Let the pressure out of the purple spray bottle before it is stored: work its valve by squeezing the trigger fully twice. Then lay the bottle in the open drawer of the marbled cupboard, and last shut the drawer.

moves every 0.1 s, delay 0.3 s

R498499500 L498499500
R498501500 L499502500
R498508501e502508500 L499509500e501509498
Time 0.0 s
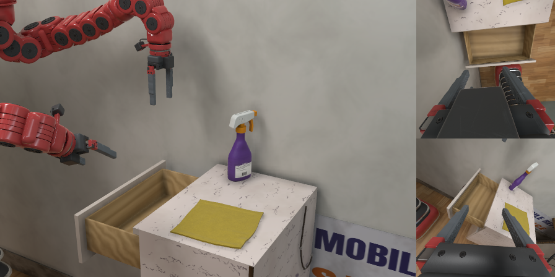C521 R425635548535557574593470479080e353596512 L458622633500600500451500413080e415560657

R499517501e502517500 L499517500e501517498
R499523501e502524500 L499523500e501524498
R499523500e502524499 L499522500e501523498
R499516500 L499516500e501516498
L498508500e501509498
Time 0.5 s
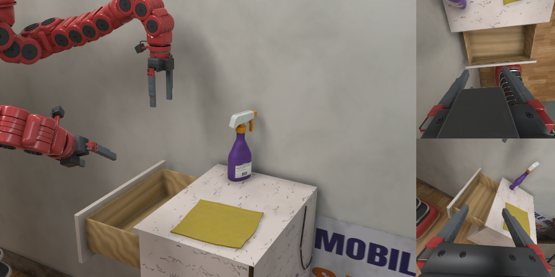C521 R425637548535557574593470479080e353598512 L458625633500600500451500413080e415562657

hold
hold
hold
hold
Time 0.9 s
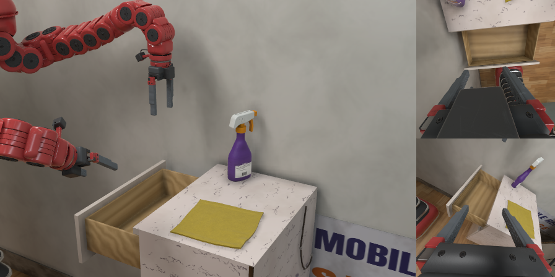C521 R425643548535557574593470479080e353604512 L458631633500600500451500413080e415568657

L507503493496500500500
L515506486491501500500
L528511476485502499500
L538513470480502498500
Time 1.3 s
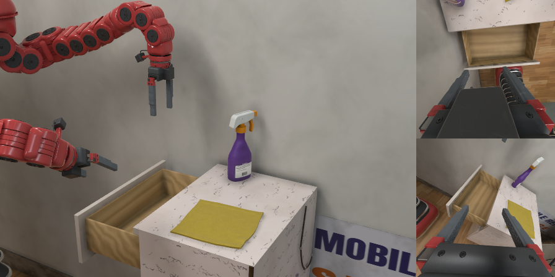C521 R425643548535557574593470479080e353604512 L458631633500600500451500413080e415569657

L545515468478502494500
L548516471477502490500
L546514479479501485500
L544510487482499481500
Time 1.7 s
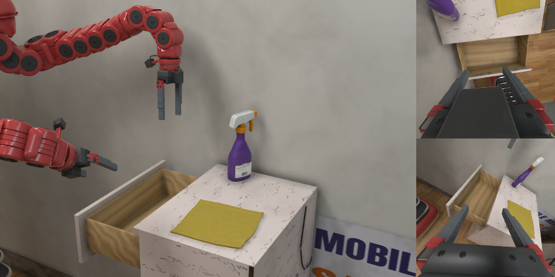C521 R425643548535557574593470479080e353604512 L467634626500599484449487415080e420570656

L539507494485496479500
L535503499487493477466
R498499501 L530502502490490477500
L528500505491488476500
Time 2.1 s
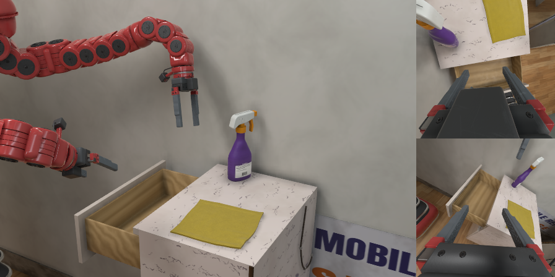C521 R425643548535557574593470479080e353604512 L481639620513593464446476419080e426580659

L528499507493486476500e476557486
R498499500 L528499511495485477500
L529499515497485477500
L529499518499486476500
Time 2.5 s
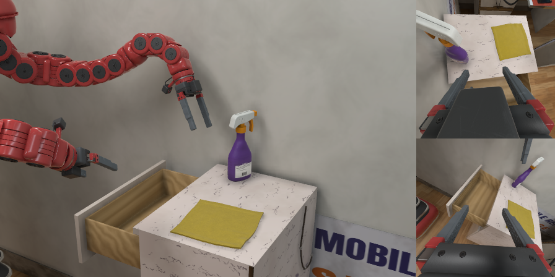C521 R425643548535557574593470479080e353604512 L492640620540581458449482416080e420603660

L528501520500487477500
L527500521501488477500
L522500520502490481500
L516499516502493485500
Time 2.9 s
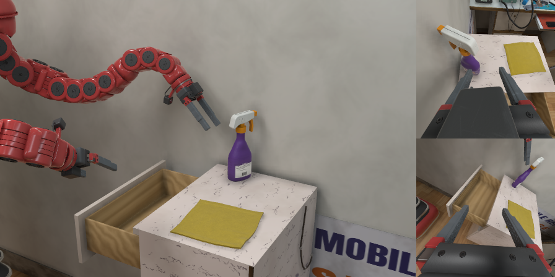C521 R425643548535557574593470480080e353604512 L500640623561569462457489411056e415613655

L509498510502495490500
hold
hold
R499499501 L500498502
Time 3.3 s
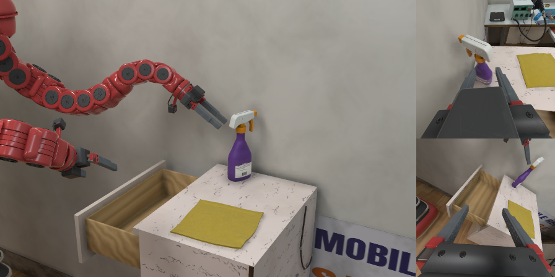C521 R425643548535557574593470480080e353604512 L507640629576557470464498407046e411623650

hold
L499498501500500499500
hold
L499498500
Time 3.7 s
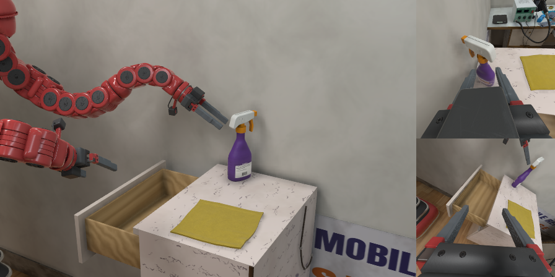C521 R425643548535557574593470479080e353604512 L508641630579555471466500406046e409625649

L501499500
L508503499
L516508497499501499500
L524513495499502499500
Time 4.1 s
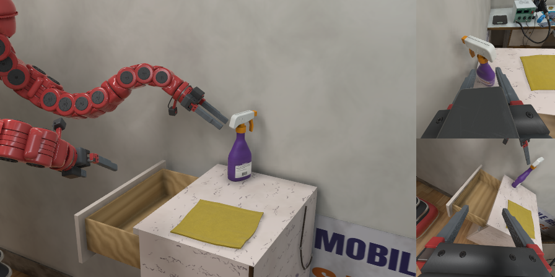C521 R425643548535557574593470479080e353604512 L508641630579554471466500406046e409625648

L527517494499502499500
L527518493
L525516493499501499500
L521515494
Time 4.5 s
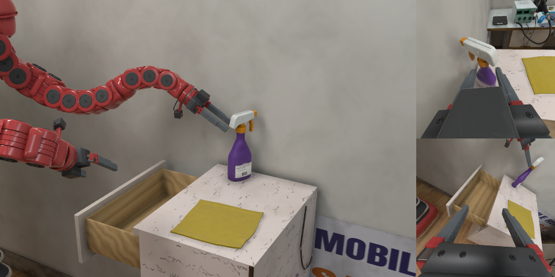C521 R425643548535557574593470479080e353604512 L514643629579554470465500406046e412624651

R498498500 L517512496
L510508498
L505503499
hold
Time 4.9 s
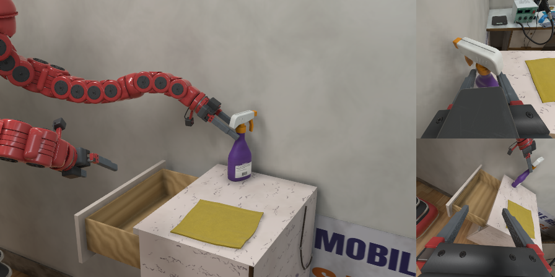C521 R425643548535557574593470479080e353604512 L522649626579553469463500407046e418620656

L499499500500500500492
L499498500
hold
hold
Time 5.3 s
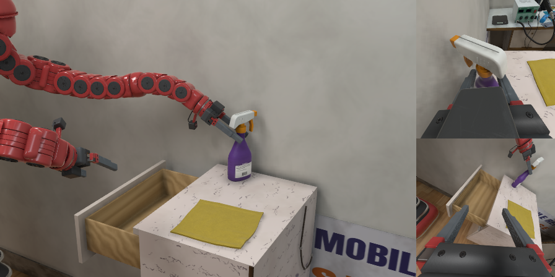C521 R425643548535557574593470479080e353604512 L524651626579553469464500407046e421617657

hold
L499498500500500499472
hold
hold
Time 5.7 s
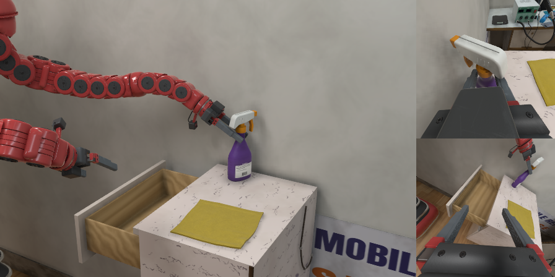C521 R425643548535557574593470479080e353604512 L524651626579553469464500407038e421617657

hold
L498494500
L498488500
L498483500
L498479500
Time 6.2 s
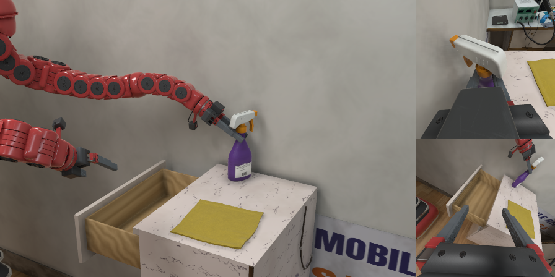C521 R425643548535557574593470479080e353604512 L524651626579553469463500407028e421617657

L497482500
hold
hold
hold
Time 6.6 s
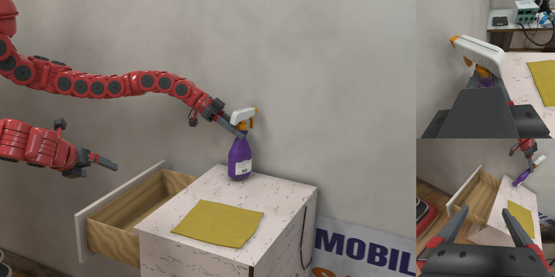C521 R425643548535557574593470479080e353604512 L524647626579553469464500407028e421615657

hold
L498496500
hold
hold
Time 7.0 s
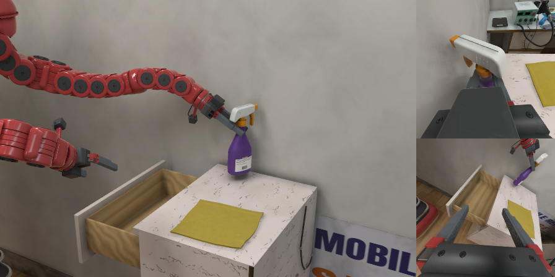C521 R425643548535557574593470479080e353604512 L524645626579553469464500407028e421615657

L498496500
L497495500
L497494500
hold
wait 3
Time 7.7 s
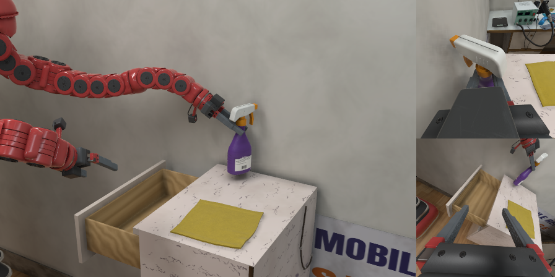C521 R425643548535557574593470479080e353604512 L524645626579553469464500407028e421615657

L496497498500496500500
L495497496500491500500
L494498493500485499500
L493500492500479499500
L492501491499476499500
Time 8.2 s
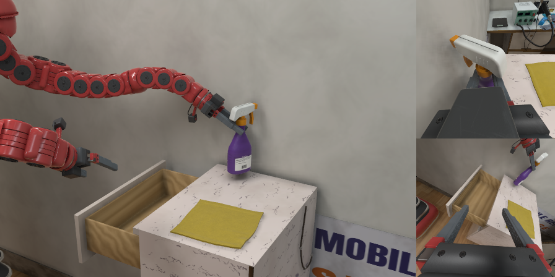C521 R425643548535557574593470479080e353604512 L524644626579553469464500407028e420615657

L491500492499473499500
L490500491499473499500
L489501492500473499500
L490501493500476499500
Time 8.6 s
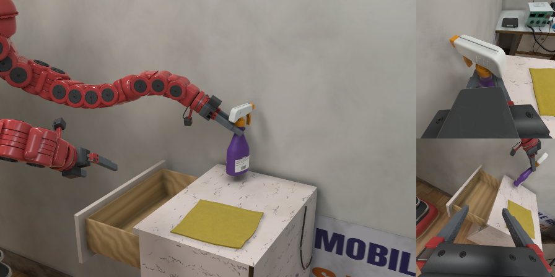C521 R425643548535557574593470479080e353604512 L522645623584553487484500401028e417622640

L491503494500480499500
R498499501 L493508497500486499500
L495512499
L496510501
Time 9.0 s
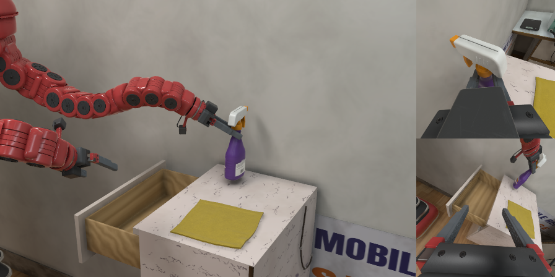C521 R425643548535557574593470479080e353604512 L520646621585553507508500400028e415623629

hold
L498500500
hold
hold
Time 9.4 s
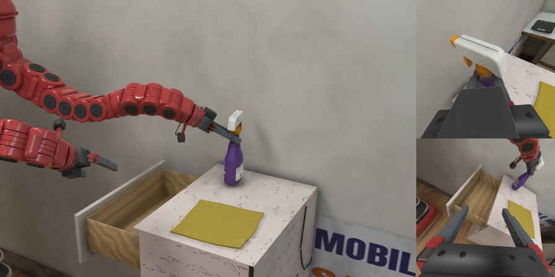C521 R425643548535557574593470479080e353604512 L519650620584552517520499402028e414625623

hold
hold
hold
L498497502
L499497502
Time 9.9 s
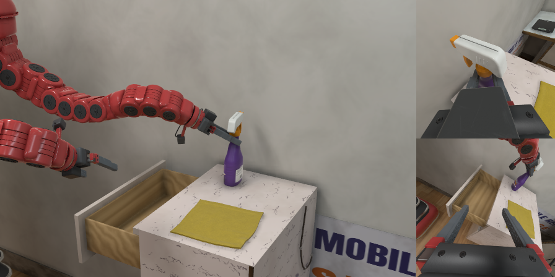C521 R425643548535557574593470479080e353604512 L519650620583552517520499402028e414625623

hold
hold
L498497501
hold
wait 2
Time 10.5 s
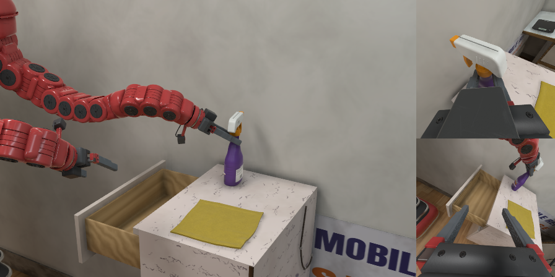C521 R425643548535557574593470479080e353604512 L519650620583552517520499402028e414625623

L499498500500500500515
hold
hold
hold
L493498499
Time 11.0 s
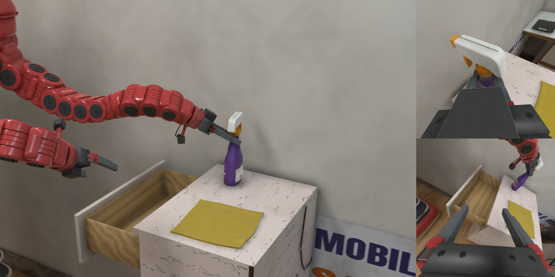C521 R425643548535557574593470479080e353604512 L519650620584552517520499402040e415624623

L483493497
L473487497500503500500
L467482499500508500500
L470479503500513500506
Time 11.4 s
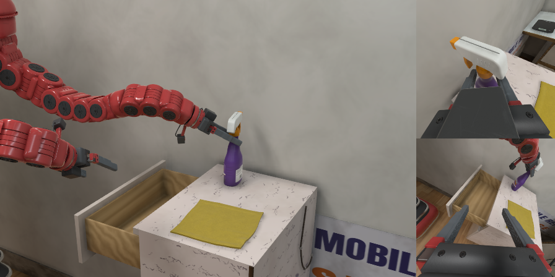C521 R425643548535557574593470479080e353604512 L518650620584552517520499402043e413626623

L478481510500519501500
L488482513501523501515
L493483516501525501500
L495482516501526501510
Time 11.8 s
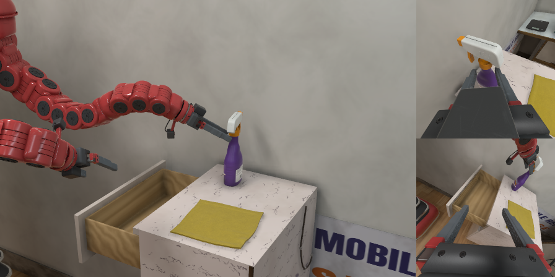C521 R425643548535557574593470480080e353604512 L510646619584552511514499401043e407630623

L494482515500526501500
L495482513500524500512
L495486511500520500500
Re502498500 L496490507500514500500e506489527
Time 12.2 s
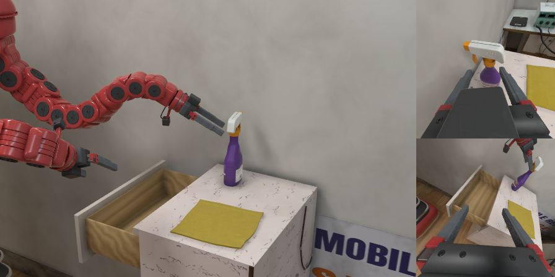C521 R425643548535557574593470480080e353604512 L507641624583554488486500401068e407629636

R498499500
hold
hold
L498497501500501500500
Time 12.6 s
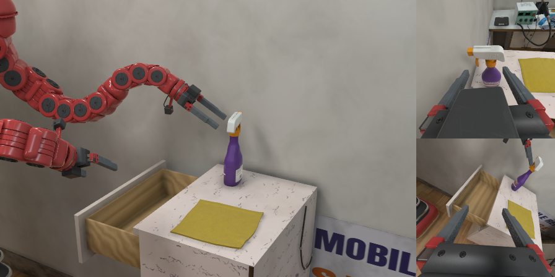C521 R425643548535557574593470479080e353604512 L506637627580554473467500406080e409626645

hold
L499498500
L503502498
L510507495
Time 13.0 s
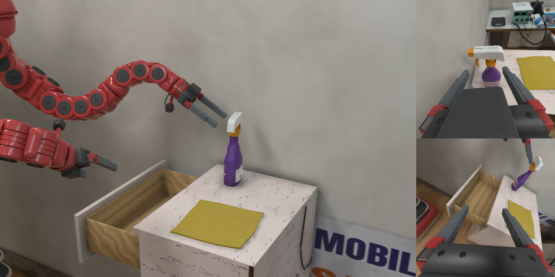C521 R425643548535557574593470479080e353604512 L505637627579554471465500406080e409626646

L518513492
L524518489500501501500
L526521489
L525520489
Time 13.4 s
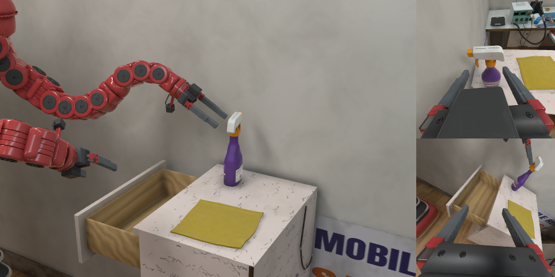C521 R425643548535557574593470479080e353604512 L506637627579554470465500406080e409625646

L523516492
L519515492
L514511494499500500487
L507506495
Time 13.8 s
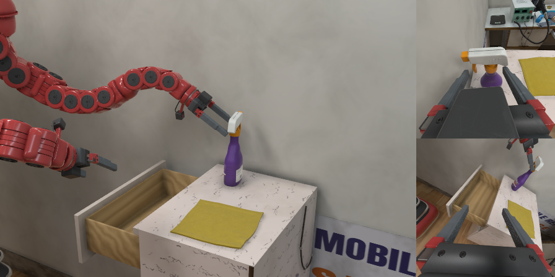C521 R425643548535557574593470479080e353604512 L515643623578555470464500407080e415623649

L501502496499499499480
L498501495
L498501495500500500500
L498501496
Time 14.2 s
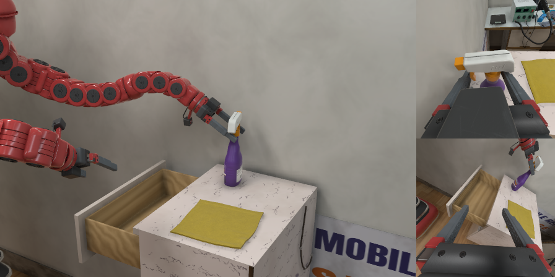C521 R425643548535557574593470479080e353604512 L520647621578555470464500407067e419620651

L498501498501500500497
L498501499501500500497
L499501499501500500490
L499501499500500500490
